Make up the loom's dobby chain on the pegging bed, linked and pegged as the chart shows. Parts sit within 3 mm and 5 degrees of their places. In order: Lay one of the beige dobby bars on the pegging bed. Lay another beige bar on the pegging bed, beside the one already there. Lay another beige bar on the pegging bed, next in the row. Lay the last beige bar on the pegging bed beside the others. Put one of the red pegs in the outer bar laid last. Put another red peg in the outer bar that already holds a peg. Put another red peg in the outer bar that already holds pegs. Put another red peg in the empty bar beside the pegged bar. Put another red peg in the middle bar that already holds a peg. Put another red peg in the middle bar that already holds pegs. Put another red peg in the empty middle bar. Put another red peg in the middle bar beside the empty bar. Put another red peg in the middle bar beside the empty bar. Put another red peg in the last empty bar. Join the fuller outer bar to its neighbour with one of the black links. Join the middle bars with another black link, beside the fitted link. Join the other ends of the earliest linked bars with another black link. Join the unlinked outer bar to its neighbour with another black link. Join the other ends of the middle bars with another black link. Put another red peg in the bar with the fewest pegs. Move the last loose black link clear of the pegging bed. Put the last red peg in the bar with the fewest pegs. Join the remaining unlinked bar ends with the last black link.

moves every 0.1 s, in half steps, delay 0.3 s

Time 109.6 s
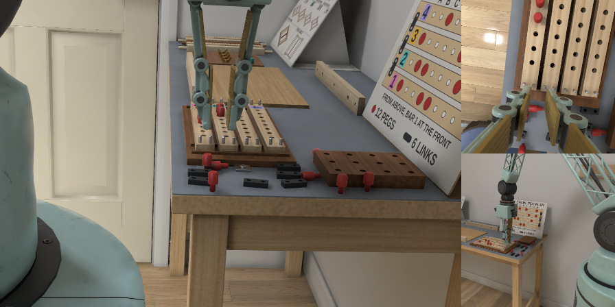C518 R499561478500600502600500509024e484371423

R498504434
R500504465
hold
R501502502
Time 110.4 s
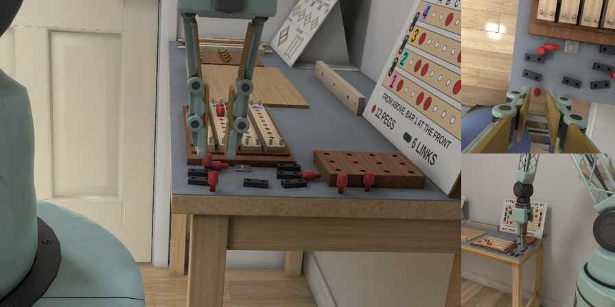C518 R499562455500600500600500509024e486367416

R500544500
R500528500
R500512500
R500508500
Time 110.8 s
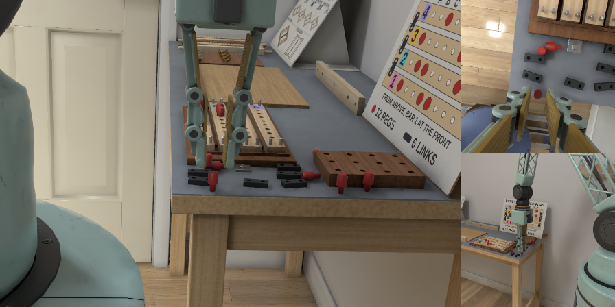C518 R499569455500600499600500509024e488372423

hold
hold
hold
R500500500500500500476
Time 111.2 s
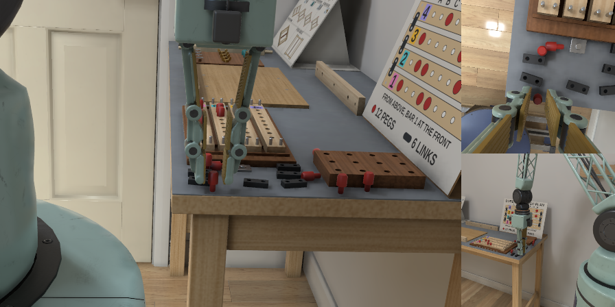C518 R499572455500600500600500509024e488373425

hold
hold
hold
hold
hold
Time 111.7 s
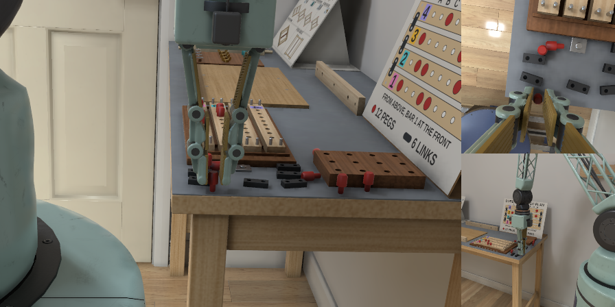C518 R499572455500600500600500509013e488373425

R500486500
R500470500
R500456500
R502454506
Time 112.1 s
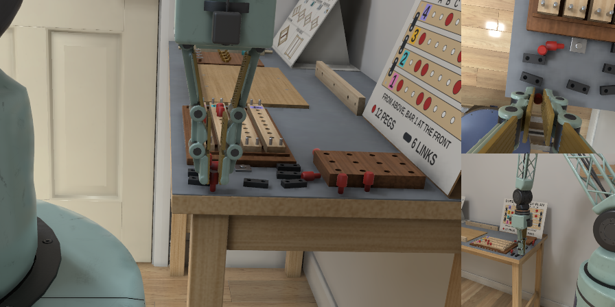C518 R499571455500600500600500509012e488373424

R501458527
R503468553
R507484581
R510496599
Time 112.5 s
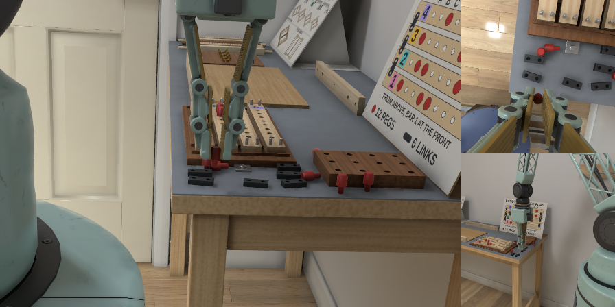C518 R499561457500600500600500509014e485366416

R508502608
R508502608
R507500606
R508504602
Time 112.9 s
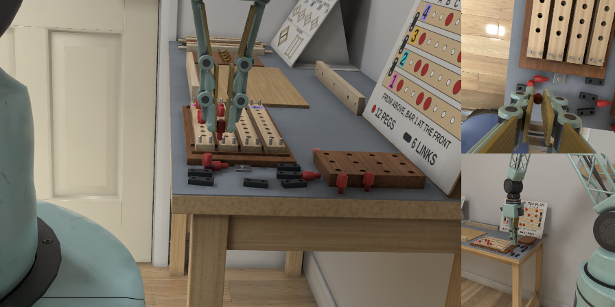C518 R501559477500600498600501508012e484371423

R506506588
R505510569
R502508537
R501504512
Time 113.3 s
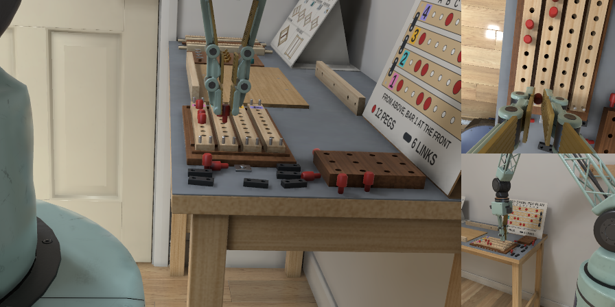C518 R502559498500600497600500509012e484379433

hold
hold
hold
hold
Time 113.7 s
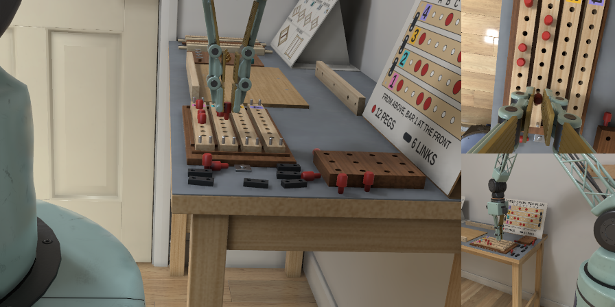C518 R503560503500600500600500509012e484381435

R501518502
R499534502
R499532502
R500518500
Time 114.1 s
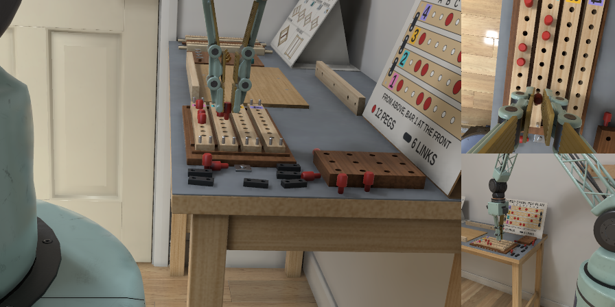C518 R503561503500600500600500509012e484382436

R499514498
R500520500
R500512500
hold
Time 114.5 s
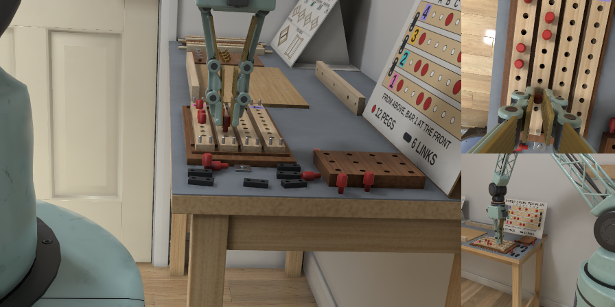C518 R502567503500600500600500509012e485385439

hold
R500500500500500500511
hold
hold
hold
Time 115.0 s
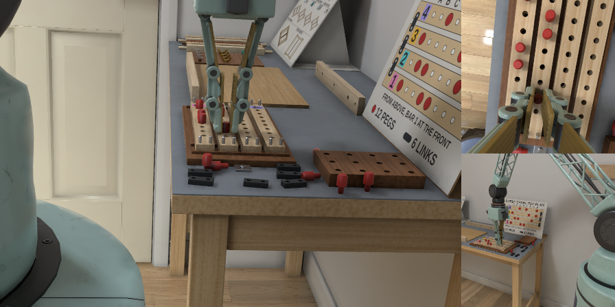C518 R502568503500600500600500509012e485386440

hold
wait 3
R500482500
R499466496
R495464476
